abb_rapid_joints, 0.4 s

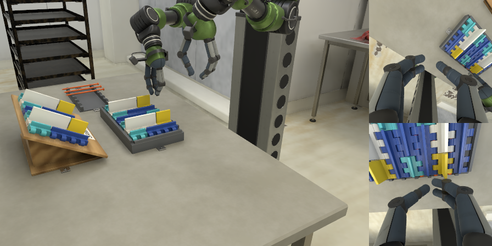R joints -23 1 92 35 -72 118, 454 0 102, 0 1 -100, -17 -99 -1, 3, tips 0 -10 143, 12 11 145, -12 11 145. L joints 13 3 112 41 -103 113, 483 240 231, 0 0 -100, 38 -93 0, 22, tips 0 20 145, 12 -19 147, -12 -19 147. Torso joints 826. Base. Camera 1066 879 482, -58 -69 -42, -77 64 1
T_ROB_R: MoveAbsJ [-22.5,1.2,92.1,35.0,-72.2,117.7], vmax, fine, tool0;
T_ROB_R: g_MoveTo 3.4;
T_ROB_R: Set_thumb [0.0,-9.7,142.6];
T_ROB_R: Set_index [11.5,10.8,144.7];
T_ROB_R: Set_middle [-11.5,10.8,144.8];
T_ROB_L: MoveAbsJ [12.7,3.0,112.0,40.7,-103.1,113.5], vmax, fine, tool0;
T_ROB_L: g_MoveTo 22.0;
T_ROB_L: Set_thumb [0.0,19.9,145.3];
T_ROB_L: Set_index [11.5,-19.1,146.6];
T_ROB_L: Set_middle [-11.5,-19.1,146.6];
Set_torso [825.7];
Set_base [0.0,0.0,0.0];

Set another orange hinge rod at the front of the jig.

T_ROB_R: MoveAbsJ [-2.1,1.5,93.3,39.2,-85.9,102.2], vmax, fine, tool0;
T_ROB_R: g_MoveTo 15.9;
T_ROB_R: Set_thumb [0.0,-17.1,145.9];
T_ROB_R: Set_index [11.5,15.7,146.8];
T_ROB_R: Set_middle [-11.5,16.0,146.9];
T_ROB_L: MoveAbsJ [12.7,3.0,111.9,40.7,-103.1,113.5], vmax, fine, tool0;
T_ROB_L: g_MoveTo 21.8;
T_ROB_L: Set_thumb [0.0,20.0,145.3];
T_ROB_L: Set_index [11.5,-19.2,146.6];
T_ROB_L: Set_middle [-11.5,-19.2,146.6];
Set_base [-0.1,0.0,0.0];
